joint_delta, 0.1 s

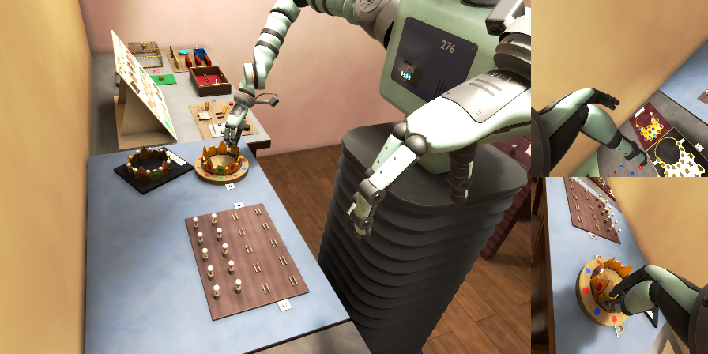R joints 36 89 -81 112 46 -9 30, 351 -361 64, 5 -1 -100, 80 60 4, 1, tips 12 33 105, 20 46 106, 5 46 105. L joints 85 104 -60 114 119 -85 60, 419 372 462, 0 0 -100, -100 0 0, 81, tips 13 10 103, 18 -89 104, 3 -90 105. Torso joints 387. Base. Camera 615 533 651, -31 -73 -61, -94 34 6

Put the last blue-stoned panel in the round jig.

R497489506493497495503499t500506498i499496498m500498499 B500500500
